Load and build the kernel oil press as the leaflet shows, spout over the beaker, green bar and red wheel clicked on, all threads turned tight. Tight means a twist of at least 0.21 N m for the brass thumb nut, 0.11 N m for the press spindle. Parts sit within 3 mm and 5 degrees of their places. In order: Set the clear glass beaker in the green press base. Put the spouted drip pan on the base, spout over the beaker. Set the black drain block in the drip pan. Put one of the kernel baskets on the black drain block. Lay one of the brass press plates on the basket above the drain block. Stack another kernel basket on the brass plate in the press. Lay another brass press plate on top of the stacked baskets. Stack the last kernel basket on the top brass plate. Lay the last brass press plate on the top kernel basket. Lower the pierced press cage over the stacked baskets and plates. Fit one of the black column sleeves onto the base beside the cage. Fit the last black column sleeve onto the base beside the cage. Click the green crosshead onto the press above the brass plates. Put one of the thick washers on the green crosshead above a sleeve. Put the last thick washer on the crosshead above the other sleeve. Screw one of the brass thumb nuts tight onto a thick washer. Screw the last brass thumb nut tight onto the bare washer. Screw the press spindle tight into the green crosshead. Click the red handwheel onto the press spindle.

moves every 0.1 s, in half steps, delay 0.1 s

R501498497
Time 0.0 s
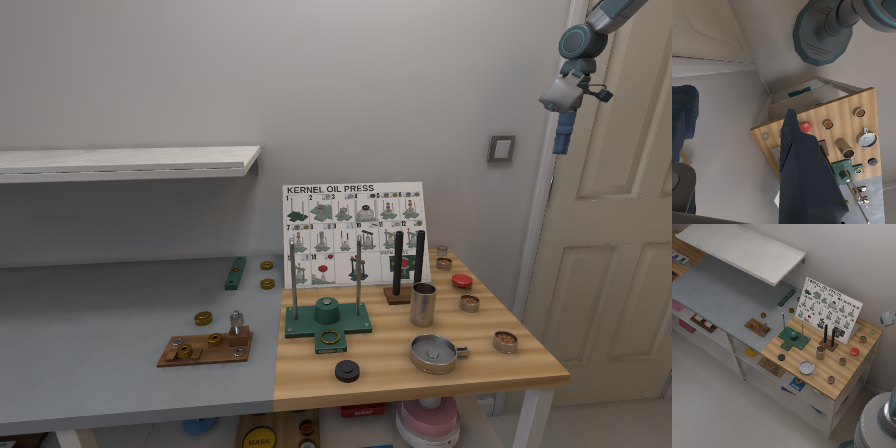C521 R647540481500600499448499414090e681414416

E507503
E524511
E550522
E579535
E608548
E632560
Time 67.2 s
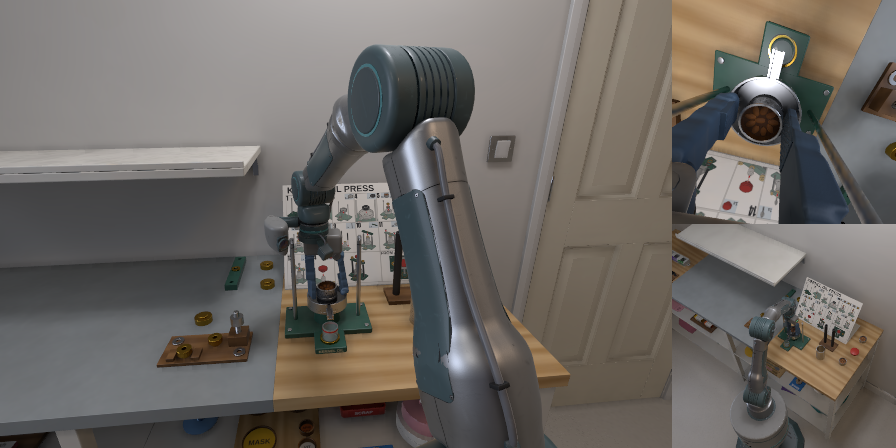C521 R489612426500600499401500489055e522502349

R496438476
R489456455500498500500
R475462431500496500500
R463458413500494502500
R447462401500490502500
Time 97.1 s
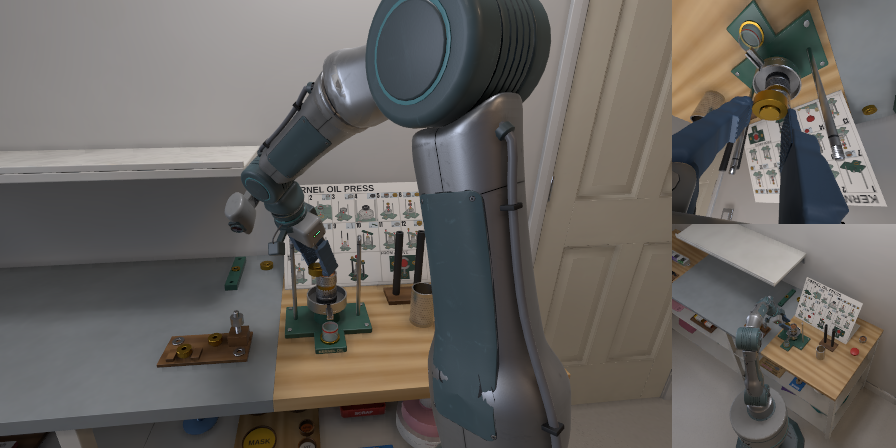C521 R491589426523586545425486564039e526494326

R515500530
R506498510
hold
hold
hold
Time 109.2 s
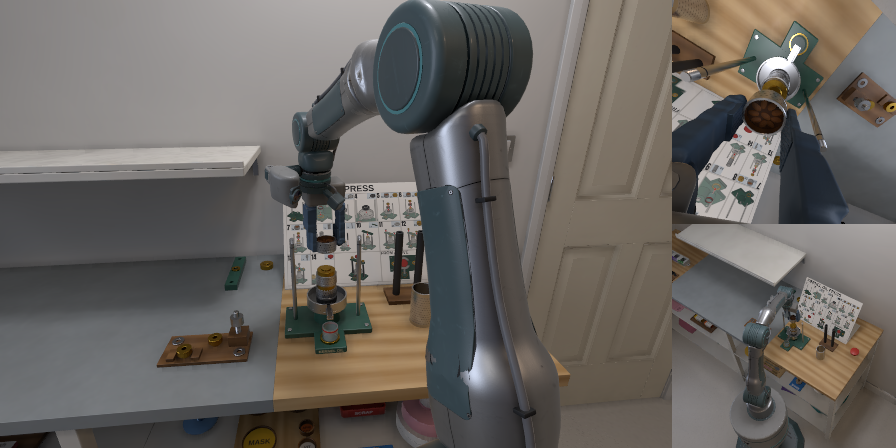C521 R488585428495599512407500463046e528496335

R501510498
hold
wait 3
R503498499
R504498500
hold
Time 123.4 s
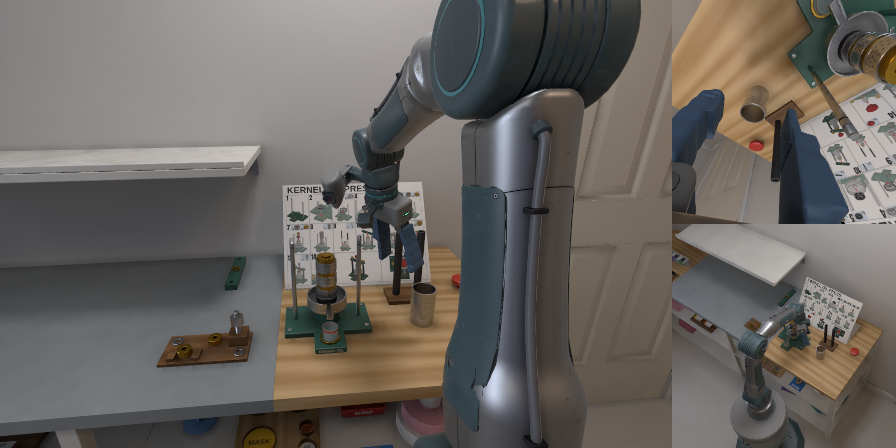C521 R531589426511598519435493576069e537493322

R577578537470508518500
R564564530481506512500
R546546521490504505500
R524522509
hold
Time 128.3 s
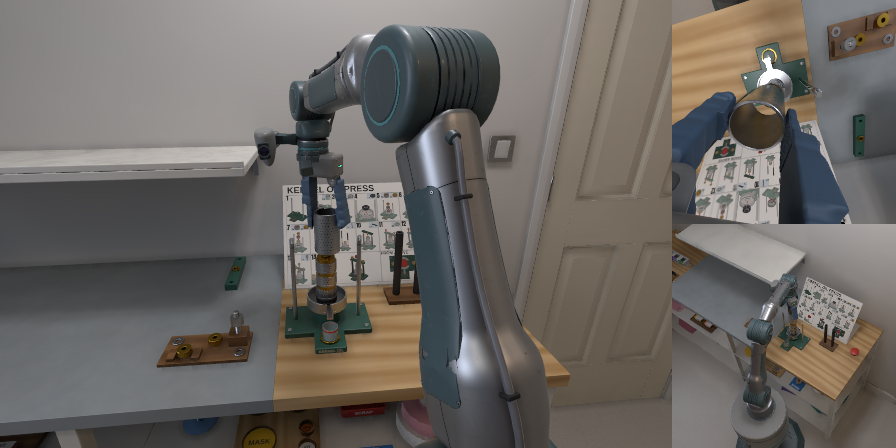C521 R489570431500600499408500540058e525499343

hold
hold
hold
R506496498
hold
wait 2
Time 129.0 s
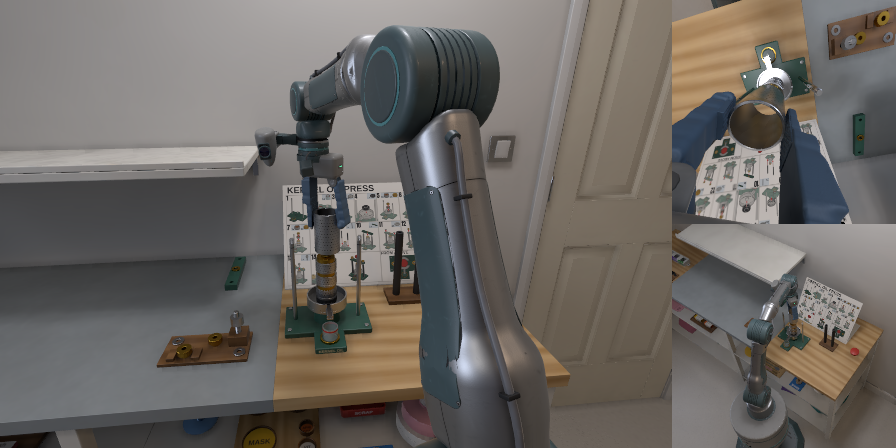C521 R489570431499600500408499540058e525499343

R497504493
R494510490
R494518492
R500522496
R504520498498500501500
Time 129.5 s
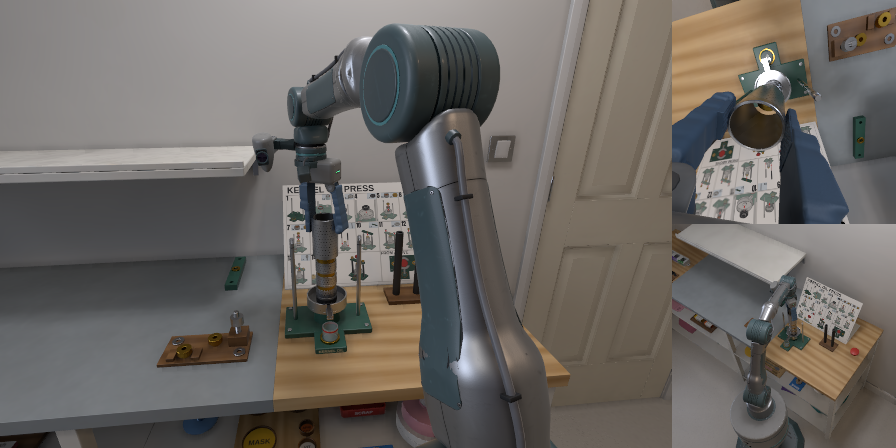C521 R488574430499600500408500540058e525499342

R504512500
R503506501
R501506497
hold
hold
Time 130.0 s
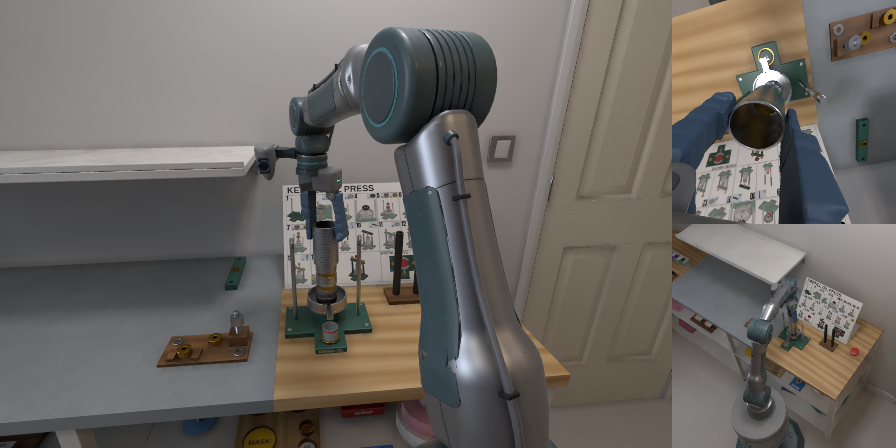C521 R488577430499600499408500540058e525500343

hold
hold
R502518499
R502538499
R503540501
R502526499
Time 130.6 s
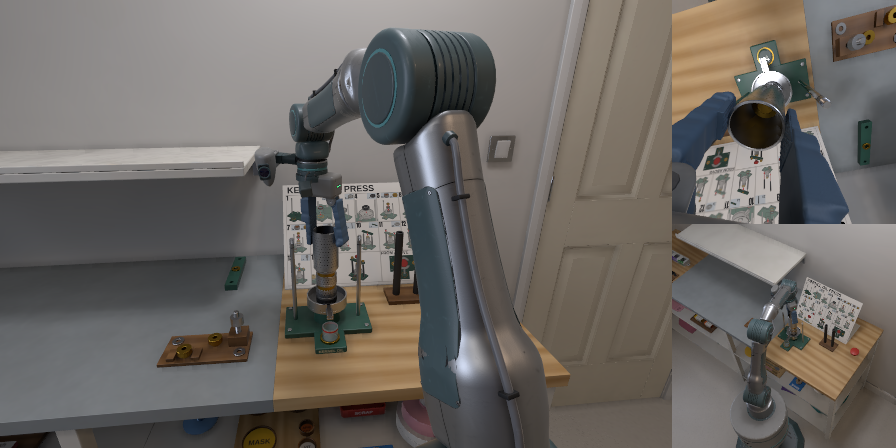C521 R488582430499600499408500540058e524500344

R501512497
R501502497
hold
hold
R502518499
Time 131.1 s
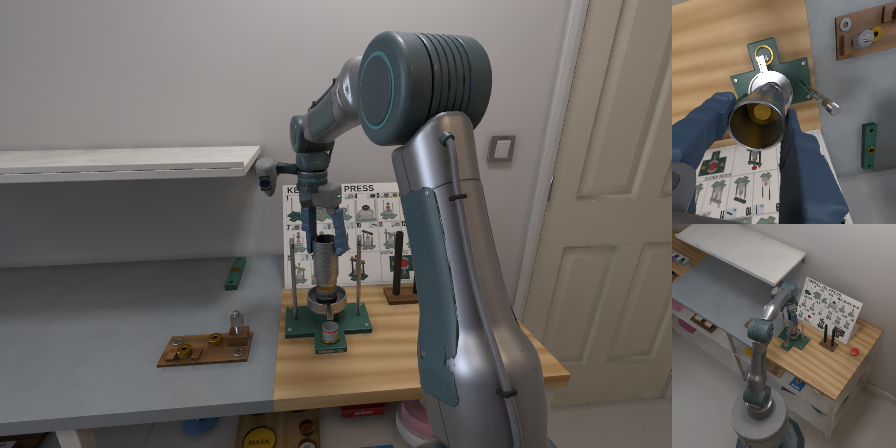C521 R488586430499600499408500540058e524500345

R502540499
R504542498
R503526497
R501510497
R501502497
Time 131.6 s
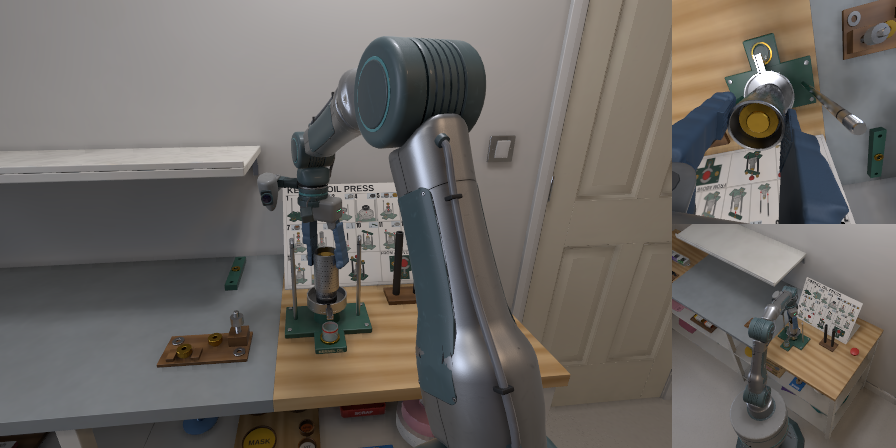C521 R488594430499600499408500540058e524501346

hold
hold
hold
R501514497
R501530497
R502536499
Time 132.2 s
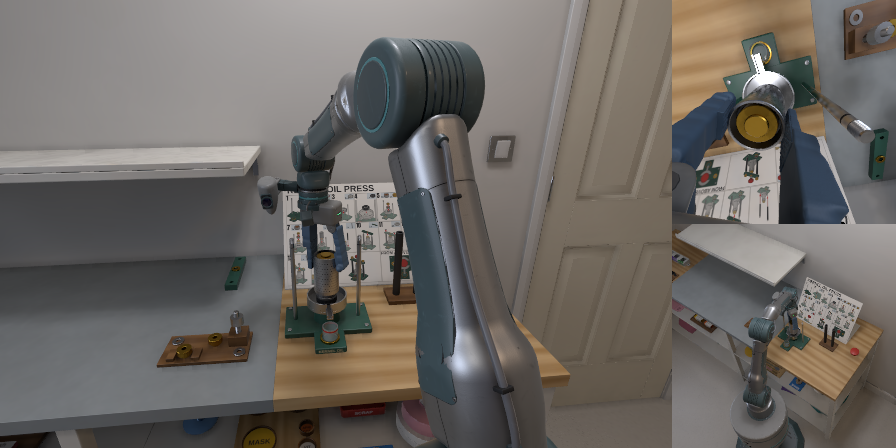C521 R488597430499600499408500540058e523501347

R502528499
R501516497
hold
hold
R502498499501500502510
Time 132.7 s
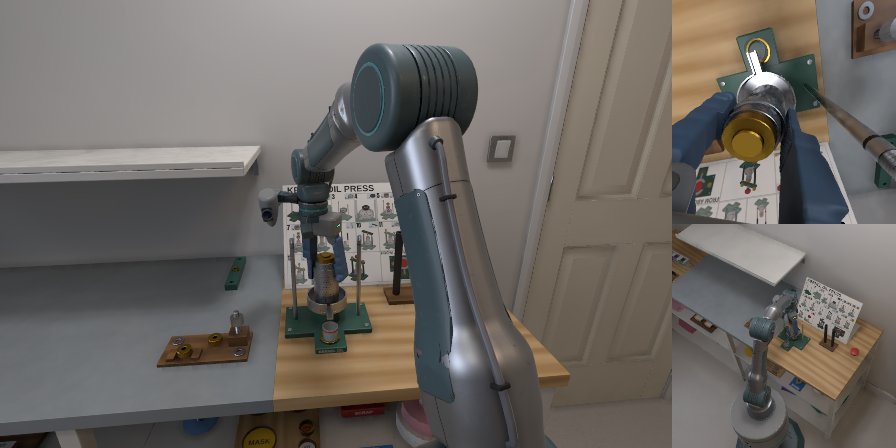C521 R488602430499600499408500540058e523502348

R502498499501500502508
hold
hold
R501498497
R499498498
hold
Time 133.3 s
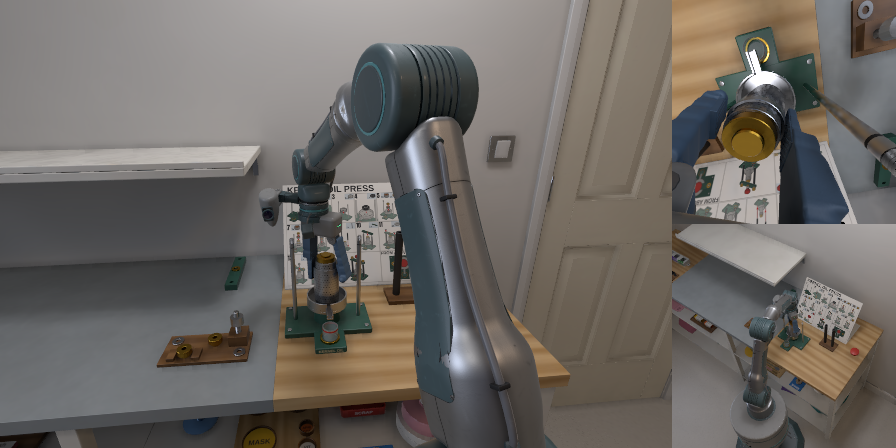C521 R488602430499600499408499540066e523502348

hold
hold
R501472497
R501444497
R501414497
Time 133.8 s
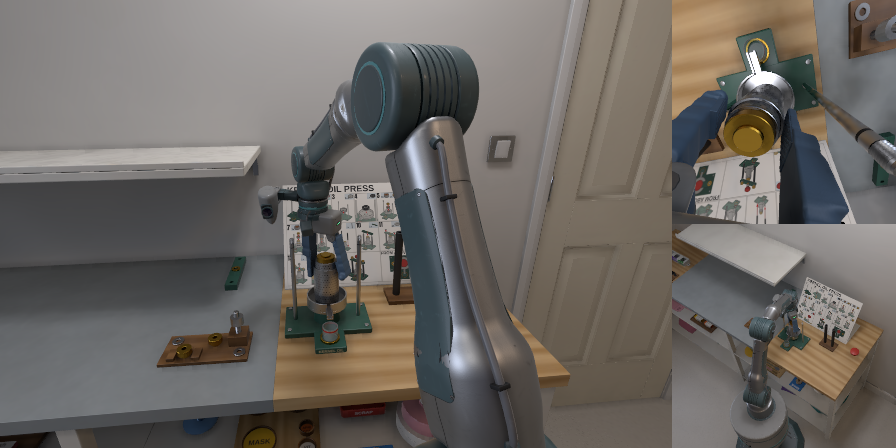C521 R488599430499600499408499540066e523502348

R504402499500502500500
R513396501500506500500
R528404507500512500470
R554426518500518500500
R579450530499522498500
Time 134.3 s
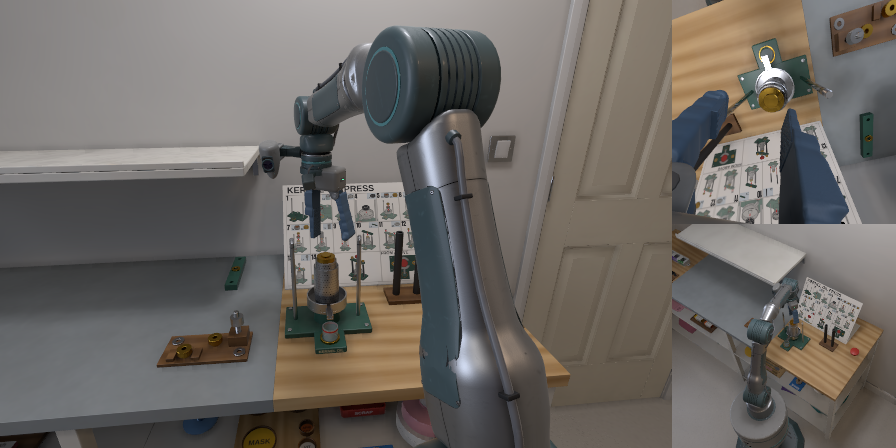C521 R491575432499600500411499545059e526499343

R601476540499526498500
R613494546500528500500
R618502547500530500500
R619506548501530497500
R617512550500528497500
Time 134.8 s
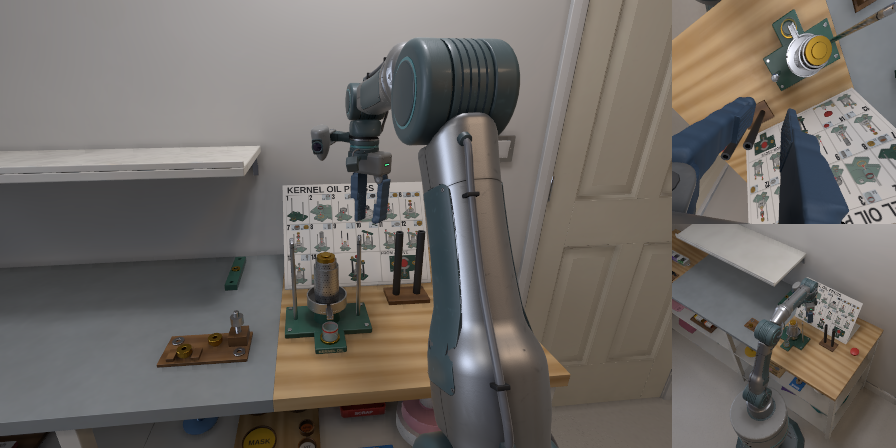C521 R518571443498600499424499565036e533501348

R614520550500528497500
R610530546501524499500
R603538541503520497500
R583534532503512497500
R557526521
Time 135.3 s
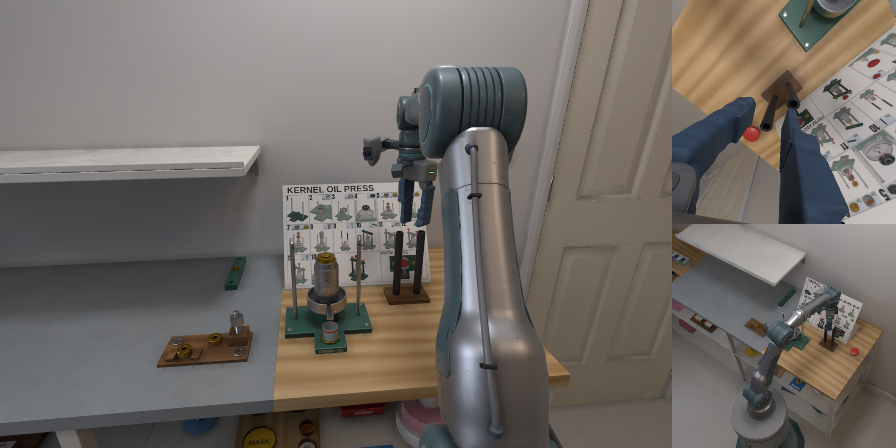C521 R547578456499600500440500580036e542507360

R527512510
R507504500
hold
hold
hold
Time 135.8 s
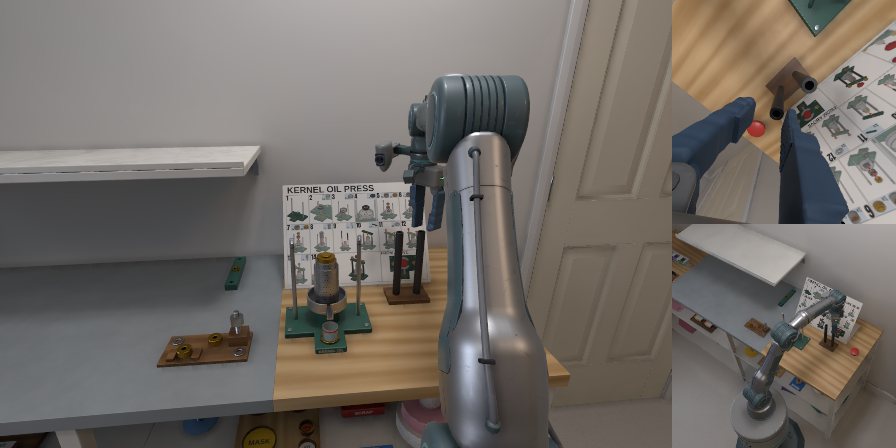C521 R552581458500600500441500581036e545509363

hold
hold
R497496498
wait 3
R498508499
R496522499
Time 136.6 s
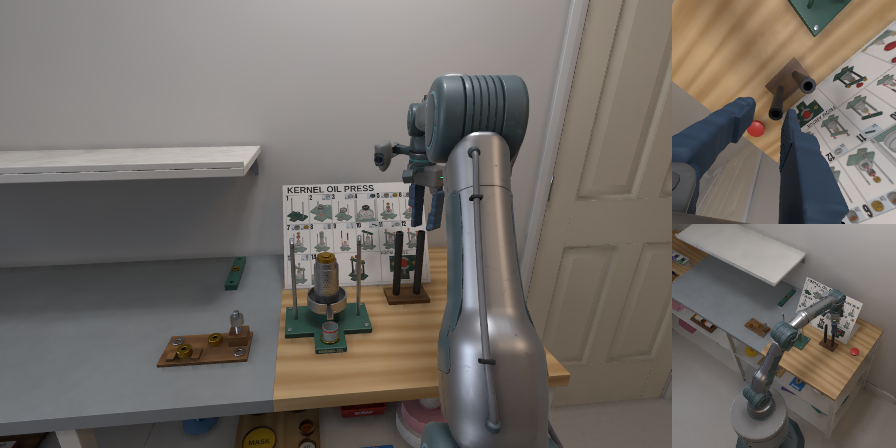C521 R552581458500600500441500580036e545509363

R496536499
R498544499
R500550497
R500550497
R498550499
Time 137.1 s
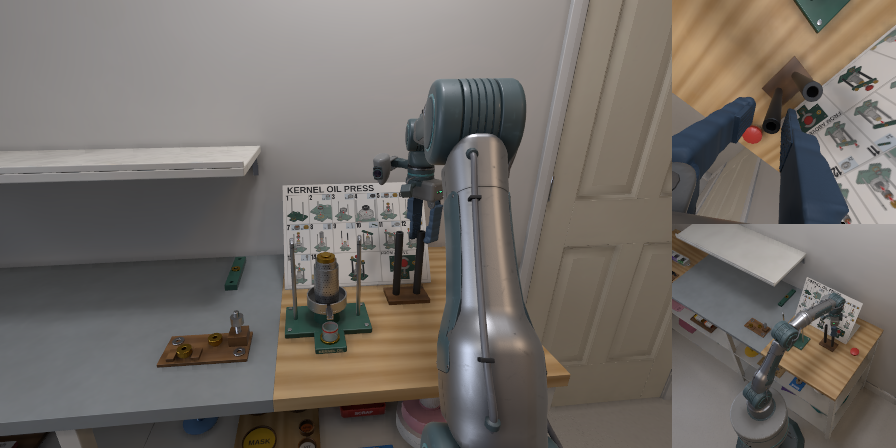C521 R552591458500600500441500580036e544510364

R498548499
R500534497
R501516496
R502504494
R502498494500500500473
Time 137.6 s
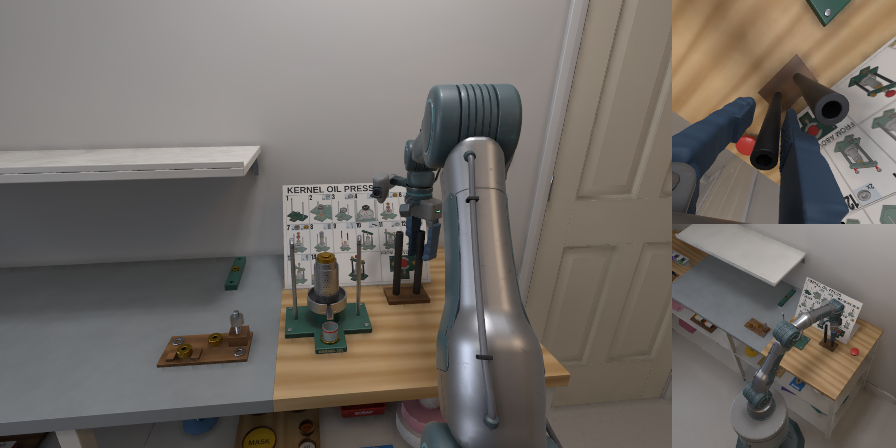C521 R552602458500600500441500581036e545511366

hold
hold
hold
R498498499
hold
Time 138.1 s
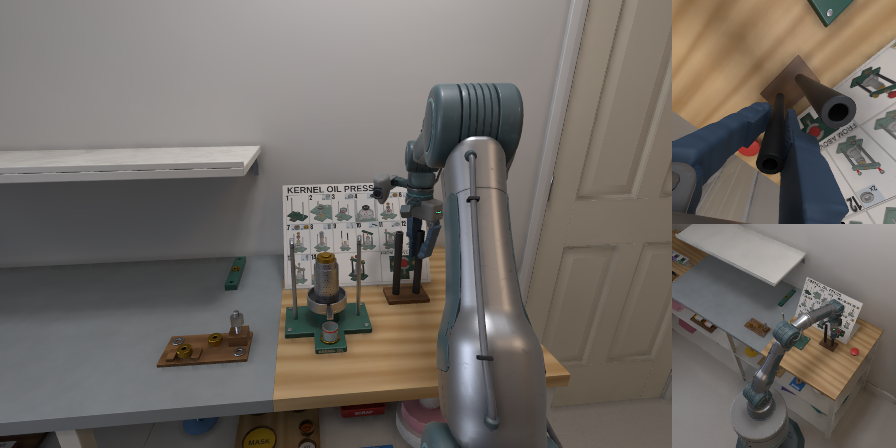C521 R552602457500600500441500581017e545511366

hold
hold
R500474497
R500450497
R500430497
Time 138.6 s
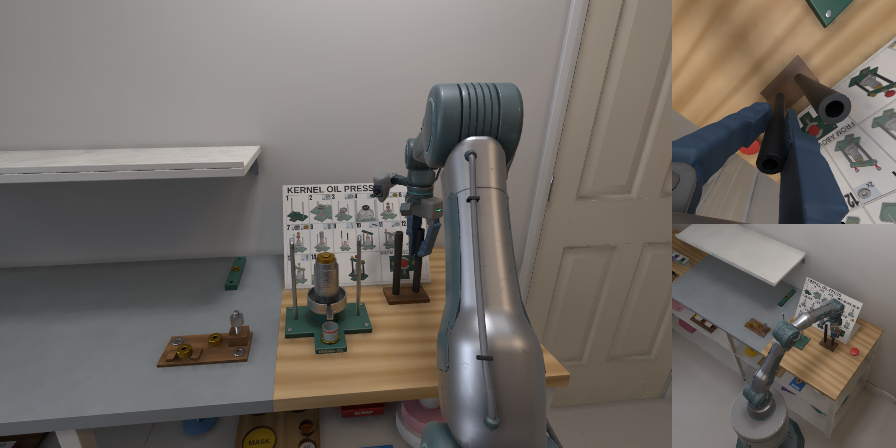C521 R552599458500600500441500581017e545511366

R500428497
R500434497
R500448497
R500470497
hold
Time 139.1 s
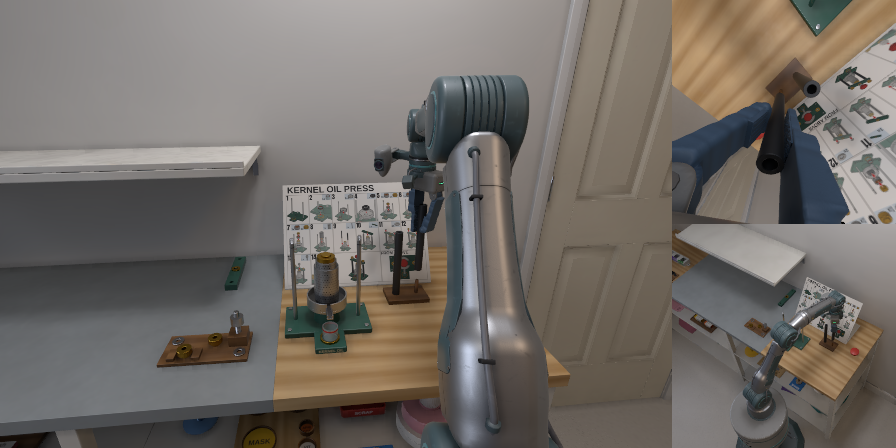C521 R552583458500600500441500580017e545509363

R500496497
hold
R498494496
R492476487
R487454473
R474434454
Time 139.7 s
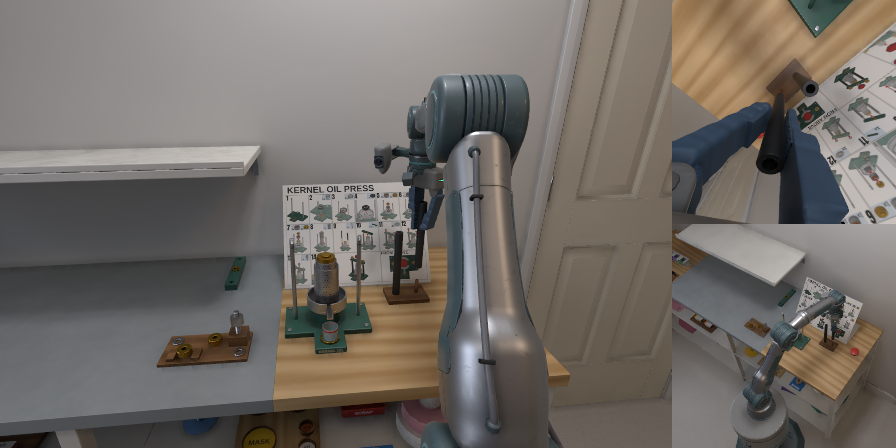C521 R552582457500600500441500580017e544508362

R459424438
R442420434
R431420438
R419426451497500500500
R411430459
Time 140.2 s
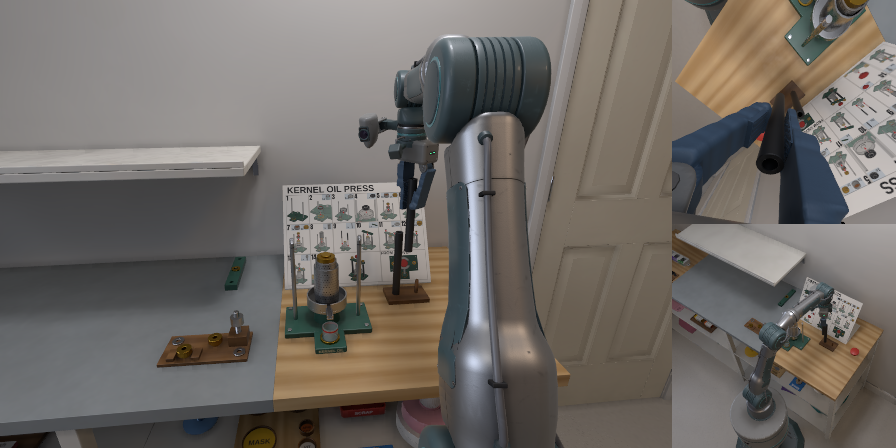C521 R540563443500600501441500580017e540500347

R406438467
R409446469
R429458474
R451472480
R476486489
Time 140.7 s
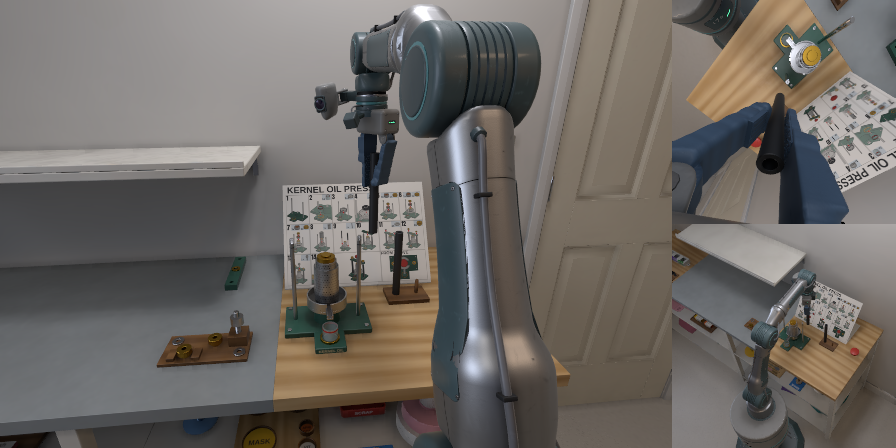C521 R518548434501600499441501580017e534498342

hold
hold
R501498498
hold
hold
R493500493
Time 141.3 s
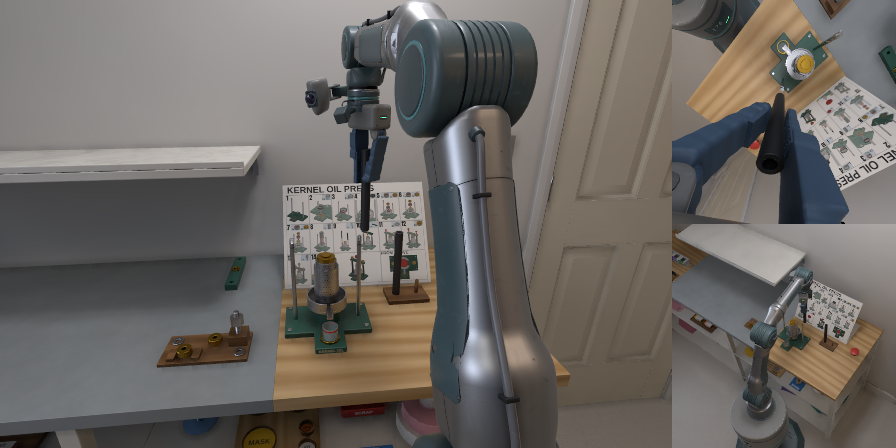C521 R515547433500600499441501580017e533498342

R486502488
R486504486
R489504488
R494506494
R498506496
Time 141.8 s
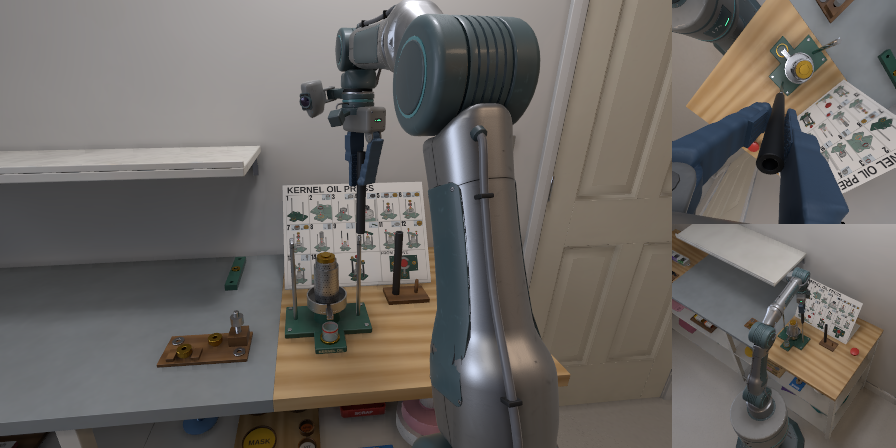C521 R512548431500600499441501580017e532497340

R501508498
R501508498
R501508498
R501506498
R501502498
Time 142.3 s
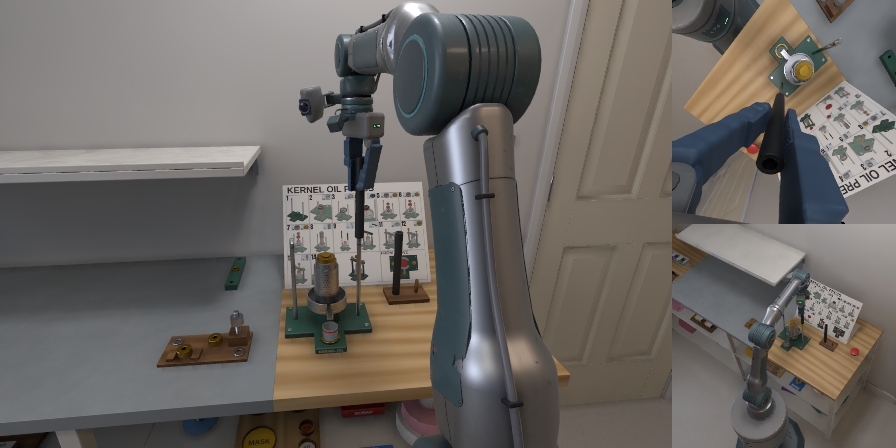C521 R512551431500600499441501580017e532497340

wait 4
R502498497
hold
R502498497
hold
hold
R502508497
R502518497
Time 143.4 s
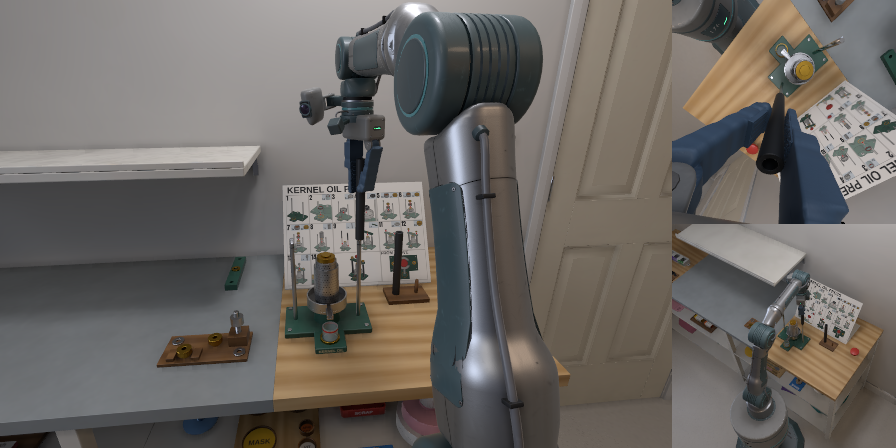C521 R512551431500600499441501580017e532497339

R501514498
hold
hold
R498506503
R497500505
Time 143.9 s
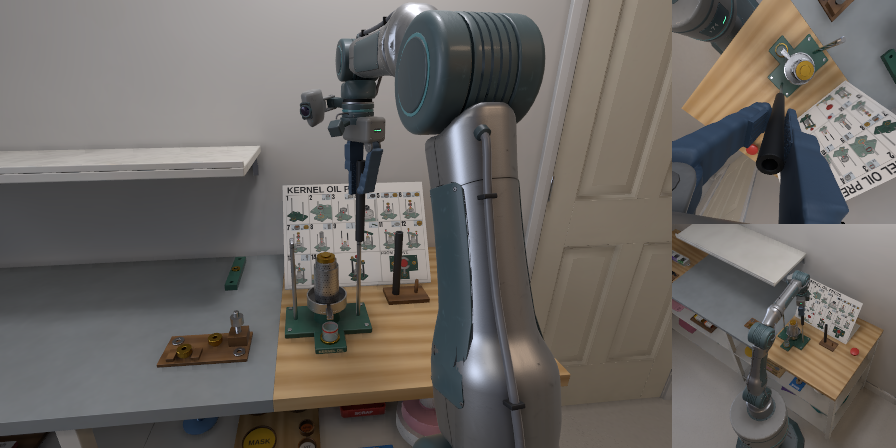C521 R512552431500600499441500580017e533497339

R499500502
R503500495
R506500490
R508500488
R503500495
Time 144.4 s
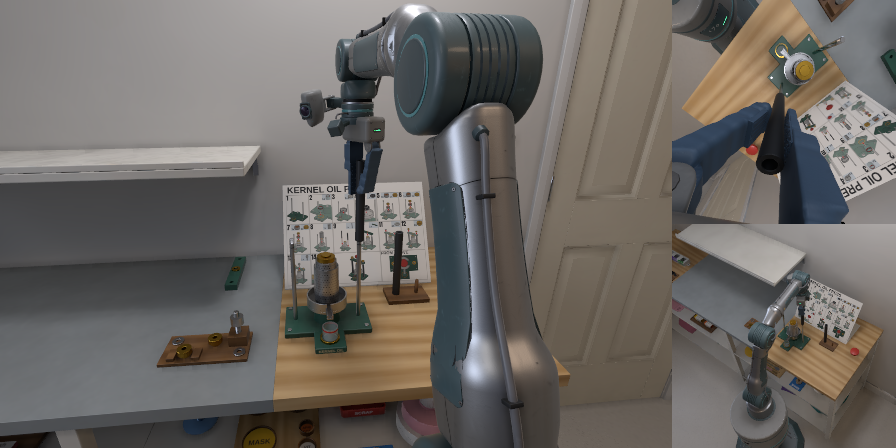C521 R512553431500600499441500580017e533497339

R500500500
R499504502
R500508500
hold
hold
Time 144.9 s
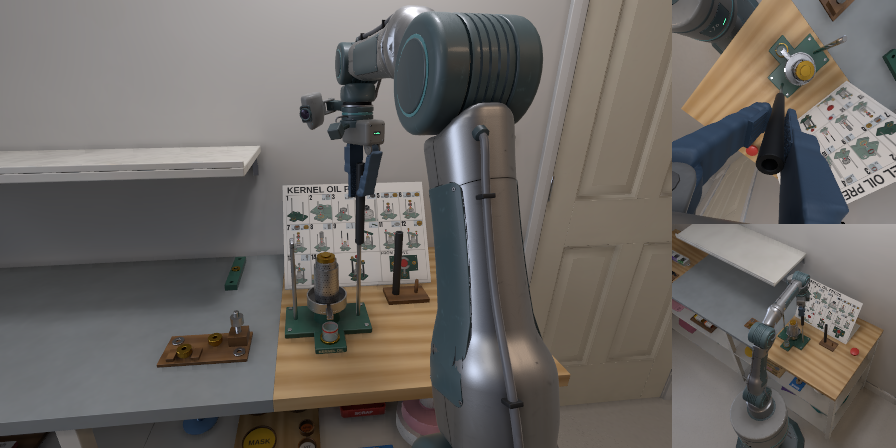C521 R512554431500600499441501580017e533497339

hold
R501524498
R501552498
R501576498
R501588498
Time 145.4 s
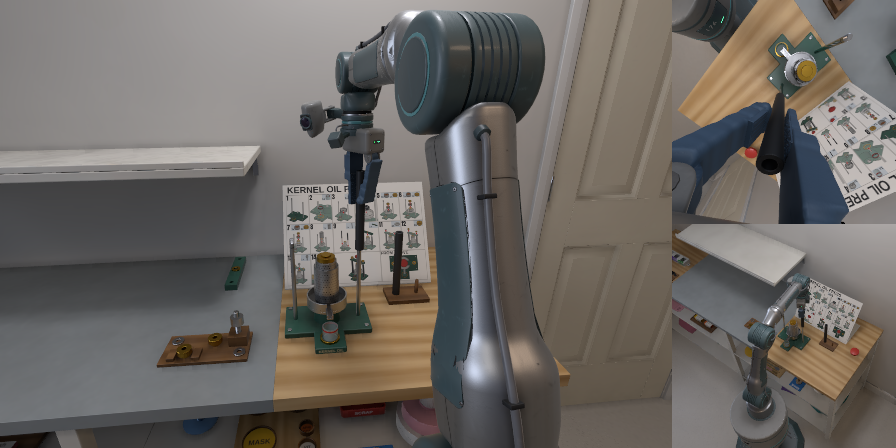C521 R512560431500600499441501580017e533497339

R501594498
R500594500
R502594501
R502594501
R502586501
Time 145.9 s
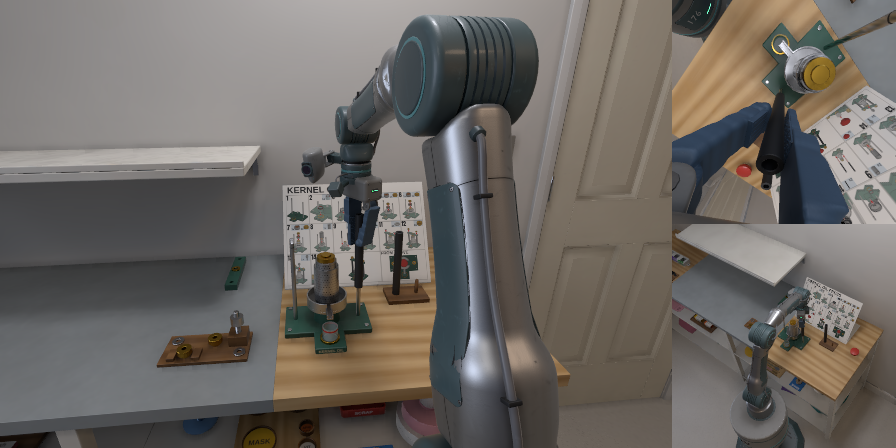C521 R512584431500600499441501581017e532498341

R502574501
R502550501
R502530501
R502510501
R502502501
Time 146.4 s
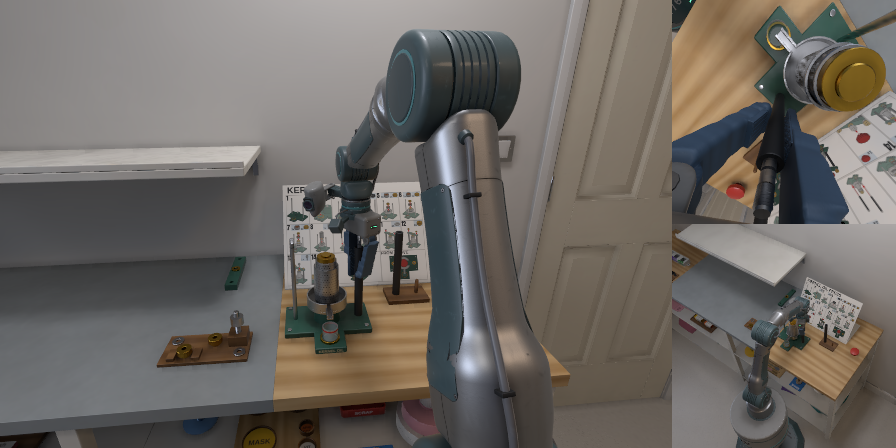C521 R512601431500600499441501581017e531500346

hold
hold
R502500501
R502500501500500500515
hold
R502498501
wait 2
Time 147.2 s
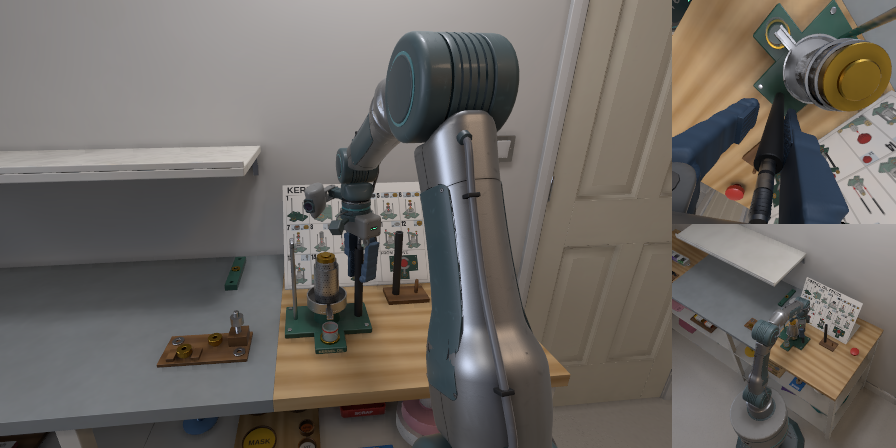C521 R512602431500600499441501581032e531500346

R499496497
R497498501
hold
hold
hold
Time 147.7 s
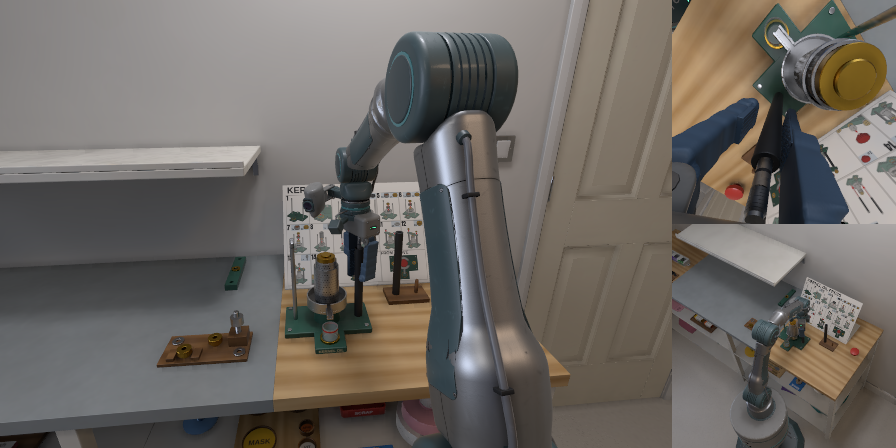C521 R512602432500600499441501581032e531500346

R501466498
R501432498
R502400497
R501390496
R501400496
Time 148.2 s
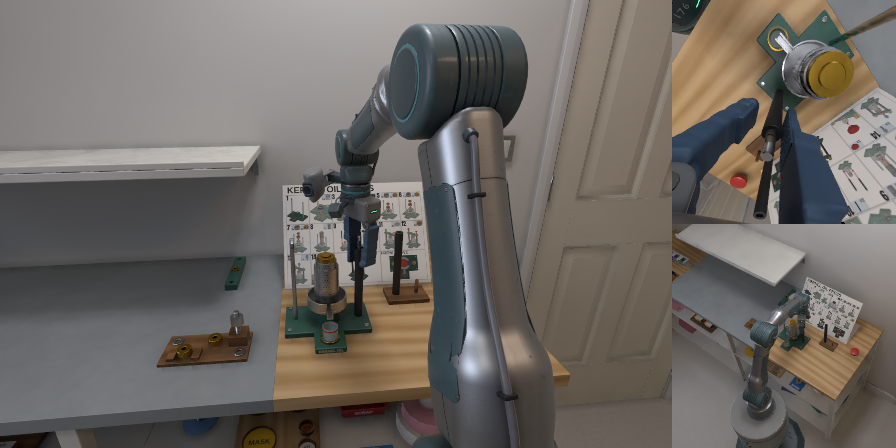C521 R512590432500600500441501581032e532498342

R503424500
R516456519
R533482540500500500504
R555498564
R574504579
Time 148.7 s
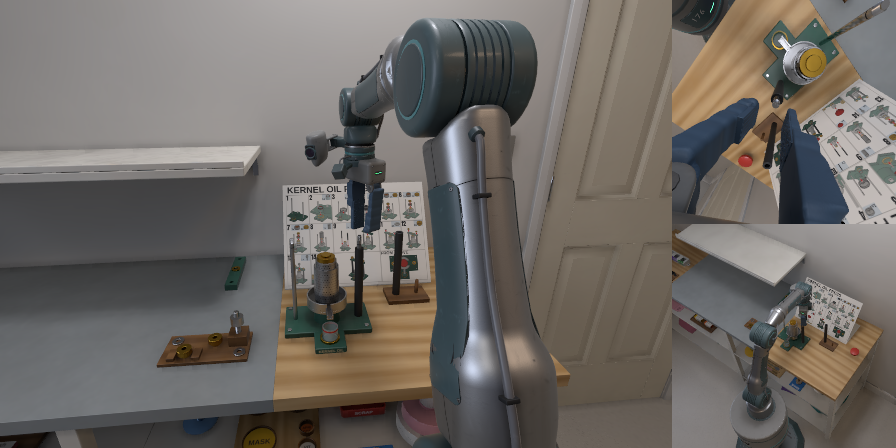C521 R515573436500600500441500581035e533498343

R588516581
R589528572
R572532551
R551528532
R525516512
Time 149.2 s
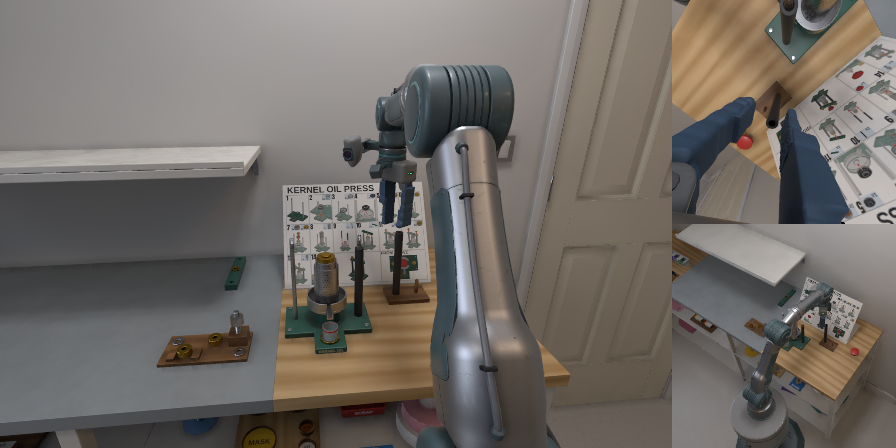C521 R535579455499600499441501581036e538507360

hold
hold
hold
R498498499
hold
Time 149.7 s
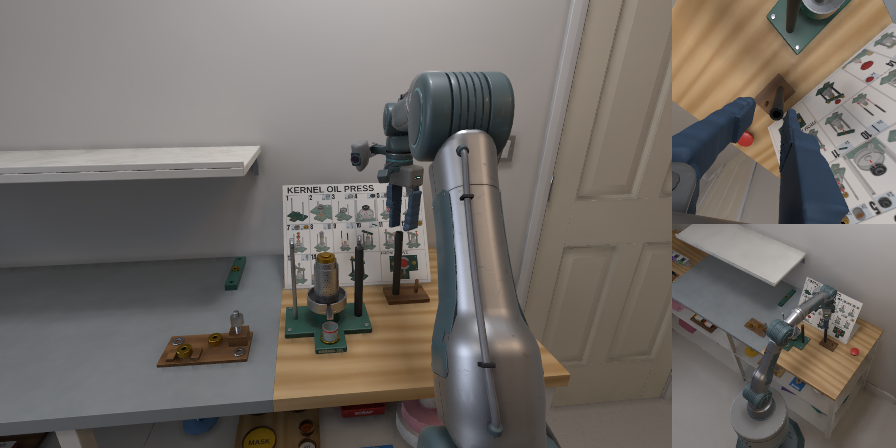C521 R538581457500600500441500581036e539508362

R498504499
R497514500
R497528500
R498540499
R500548497
R499550497
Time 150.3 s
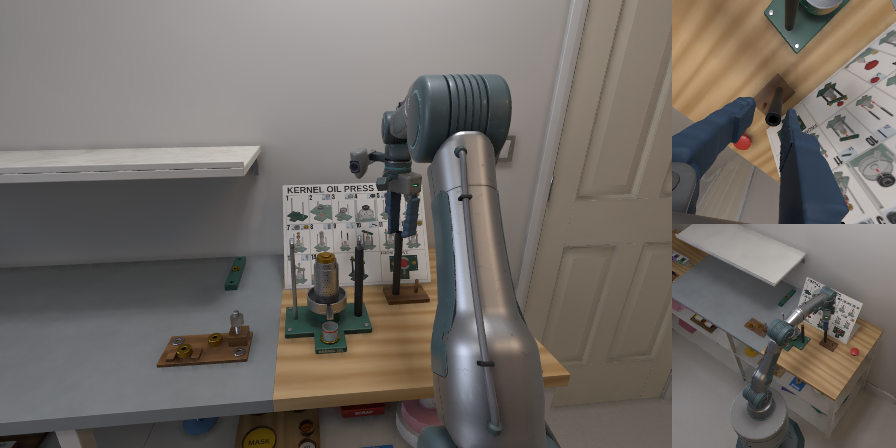C521 R537587457500600500441500581036e539509363

R500550500
R500550500
R499544497
R501526496
R502510494
